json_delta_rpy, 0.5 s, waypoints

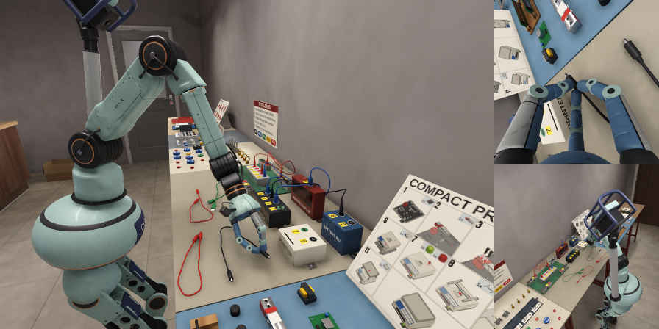R 420 -363 61, 24 -64 -73, -26 68 -68, 6, tips 0 -14 147, 9 4 145, -9 4 145. Base. Camera 236 -915 499, 25 91 -33, 96 -27 -1

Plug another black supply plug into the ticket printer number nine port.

{"arm": {"position": {"x": 52.7, "y": -2.5, "z": 94.5}, "rotation": {"roll": 10.0, "pitch": -9.8, "yaw": -31.0}, "grip": 0.00, "thumb": {"thumb_x": 0.0, "thumb_y": 0.1, "thumb_z": 0.0}, "index": {"index_x": -5.1, "index_y": -0.1, "index_z": -2.1}, "middle": {"middle_x": 5.3, "middle_y": -1.5, "middle_z": -2.9}}, "base": {"forward": 0.1, "left": 0.2, "turn_left": 0.0}}
